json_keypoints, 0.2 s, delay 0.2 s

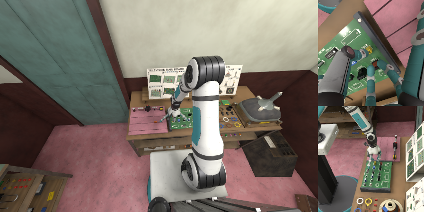R 500 19 93, 0 -1 -100, 100 -1 0, 28, tips 0 -22 147, 113 -37 129, 13 18 146, -13 18 147, -112 -37 129. Base. Camera 17 181 909, 61 -5 -79, -8 -100 0
{"arm": {"points": [499.7, 19.4, 213.0, 476.2, 18.9, 92.9, 524.3, 18.4, 93.1], "thumb": [0.0, -21.9, 146.7], "index": [112.8, -36.7, 129.1], "middle": [13.0, 17.8, 146.4], "ring": [-13.3, 17.8, 146.8], "little": [-112.4, -36.6, 129.0]}, "base": [0.0, 0.0, 0.000]}

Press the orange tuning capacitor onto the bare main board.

{"arm": {"points": [504.5, 120.8, 209.9, 481.0, 121.3, 89.8, 529.0, 120.9, 90.0], "thumb": [0.0, -22.5, 146.2], "index": [112.9, -36.7, 129.0], "middle": [13.0, 17.7, 146.4], "ring": [-13.3, 17.6, 146.8], "little": [-112.5, -36.6, 128.9]}}
